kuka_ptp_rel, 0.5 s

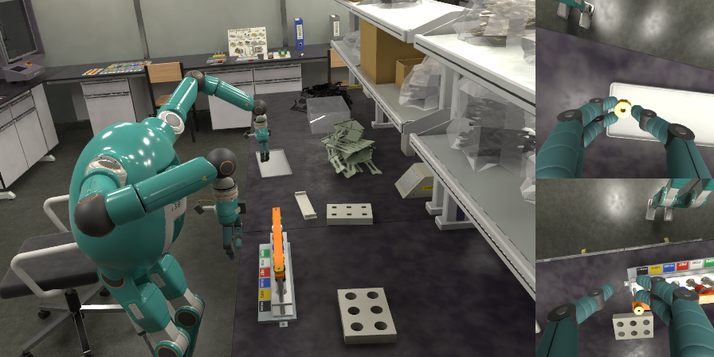R joints 80 87 -51 103 101 -100 -59, 437 -367 1055, 0 0 -100, -11 99 0, 30, tips 0 -24 145, 12 23 146, -12 23 147. L joints 57 113 -78 94 -68 59 102, 308 616 896, 0 0 -100, -36 93 0, 17, tips 0 17 145, 12 -18 147, -12 -16 146. Torso joints 470. Base. Camera 764 -1328 1702, -20 89 -42, 98 19 -8

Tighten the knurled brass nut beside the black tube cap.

R: PTP_REL {A1 -0.72, A2 -6.87, A3 0.31, A4 -5.74, A5 -4.49, A6 -0.37, A7 -33.52}
R: GRIP(30.5)
L: PTP_REL {A1 3.68, A2 -2.30, A3 9.45, A4 16.07, A5 -8.72, A6 6.76, A7 17.88}
L: GRIP(1.6)
